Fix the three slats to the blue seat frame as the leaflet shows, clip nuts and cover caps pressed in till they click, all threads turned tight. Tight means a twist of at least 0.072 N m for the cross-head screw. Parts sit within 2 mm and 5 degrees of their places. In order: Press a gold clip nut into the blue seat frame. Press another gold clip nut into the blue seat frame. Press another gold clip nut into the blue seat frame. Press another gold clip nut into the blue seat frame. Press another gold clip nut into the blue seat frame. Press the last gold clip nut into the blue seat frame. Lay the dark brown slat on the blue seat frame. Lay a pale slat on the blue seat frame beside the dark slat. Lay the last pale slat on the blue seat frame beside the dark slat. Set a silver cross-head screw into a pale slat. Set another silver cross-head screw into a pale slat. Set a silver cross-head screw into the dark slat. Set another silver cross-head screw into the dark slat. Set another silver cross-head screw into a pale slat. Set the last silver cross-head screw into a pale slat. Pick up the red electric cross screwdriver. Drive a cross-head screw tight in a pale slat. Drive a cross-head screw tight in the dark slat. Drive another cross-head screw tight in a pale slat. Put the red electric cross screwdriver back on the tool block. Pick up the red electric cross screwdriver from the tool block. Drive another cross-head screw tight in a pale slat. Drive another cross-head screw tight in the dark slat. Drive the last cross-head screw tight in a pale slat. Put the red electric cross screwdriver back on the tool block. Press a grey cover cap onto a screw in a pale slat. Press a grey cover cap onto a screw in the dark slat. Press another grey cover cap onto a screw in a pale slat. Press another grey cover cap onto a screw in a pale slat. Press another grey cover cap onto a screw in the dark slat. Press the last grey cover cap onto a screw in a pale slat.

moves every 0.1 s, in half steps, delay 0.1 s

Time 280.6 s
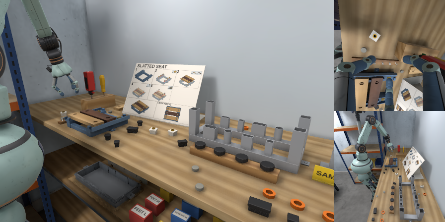C518 R373555508514596525583475550070t500457647i537521647m463521647e372432435

R602488529513560518500
R614494544512566517500
R616498550510566516500
R609500551511558514500
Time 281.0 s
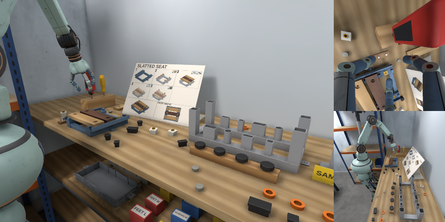C518 R395553514514595528599484506070t500457647i537521647m463521647e381431434

R599504552510550512500
R591512564509536505500
R582524577508522497500
R571536590507504490500
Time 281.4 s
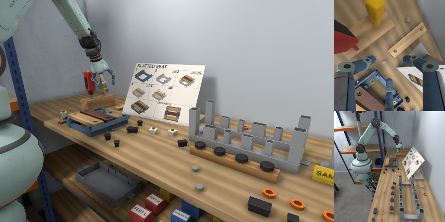C518 R419555529517594529595492471070t500457647i537521647m463521647e392442444

R562544599506490483500
R555550604505482478500
R551550602503482477500
R544544585503484481500
